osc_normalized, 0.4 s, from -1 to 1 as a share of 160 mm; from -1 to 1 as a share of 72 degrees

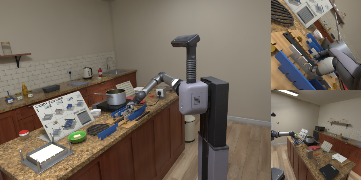R 468 -326 66, 11 -9 -99, 77 -62 14, 14, tips 12 26 104, 20 53 105, 6 52 105, -8 34 56. Base. Camera 513 1177 657, -7 -96 -26, -99 9 -8

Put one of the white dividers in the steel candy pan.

[0.002, 0.000, -0.052, 0.000, 0.000, 0.000, 0.66, 0.000, 0.000, 0.000, 0.000, 0.000, 0.000, 0.000, 0.000, 0.000, 0.000, 0.000, 0.000, 0.000, 0.000, 0.000]
